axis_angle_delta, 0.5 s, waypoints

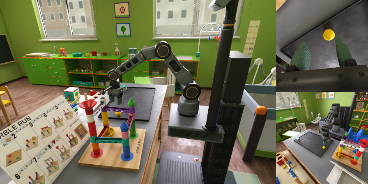R 544 102 143, 2 6 -100, 95 -31 0, 54. Base. Camera 144 996 624, 24 -89 -40, -97 -24 -4

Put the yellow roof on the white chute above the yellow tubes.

position: 0.4 -3.3 -5.5; rotation: -0.65 0.19 0.74 4.9
base: 0.0 0.0 0.0
